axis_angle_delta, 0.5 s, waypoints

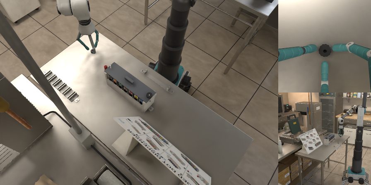R 331 -391 32, 0 0 -100, -35 94 0, 36, tips 0 -24 199, 21 12 199, -21 12 200. Base. Camera 964 184 998, -44 -19 -88, -42 91 1

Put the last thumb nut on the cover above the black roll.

position: 0.0 0.0 -2.0; rotation: -0.17 -0.58 0.79 0.2; gripper: 3.5; thumb: 0.0 0.1 0.0; index: 0.0 0.0 0.0; middle: 0.0 0.0 0.0
base: 0.0 0.0 0.0
